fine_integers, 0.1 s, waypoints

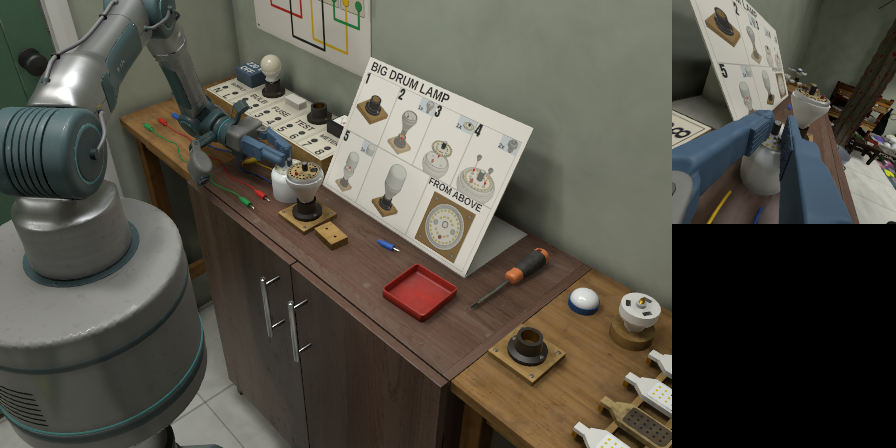R 551 -30 89, -15 -98 -10, -99 15 1, 14. Base. Camera -466 -731 863, 69 39 -62, 46 -88 -4
55066,-2990,8930,11725,-13481,10486,1447,0,0,0

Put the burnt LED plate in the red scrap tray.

54934,-2983,9104,11681,-13513,10348,1447,5,-5,-2
